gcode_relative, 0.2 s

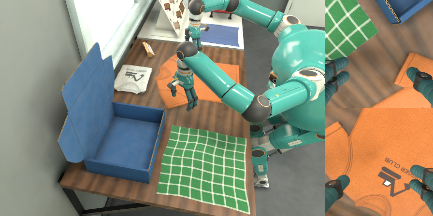R 573 -66 121, 0 0 -100, -56 83 0, 87, tips 0 -51 146, 12 53 147, -12 53 147. L 568 326 129, 0 0 -100, 77 -63 0, 83, tips 0 49 146, 12 -51 147, -12 -51 147. Base. Camera 514 1051 825, 13 -68 -72, -98 -20 1

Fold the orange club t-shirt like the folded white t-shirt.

T1 G91 G1 X11.9 Y-6.8 Z-2.2 A0.1 B0.0 C3.4 S81.1
T1 M100 (thumb) 0.0 -4.3 -0.1
T1 M100 (index) 0.0 0.7 -0.8
T1 M100 (middle) 0.0 0.7 -0.8
T2 G91 G1 X14.9 Y-18.4 Z-0.7 A0.0 B0.2 C5.3 S74.7
T2 M100 (thumb) 0.0 4.1 0.3
T2 M100 (index) 0.0 -3.2 -0.5
T2 M100 (middle) 0.0 -1.4 -0.5
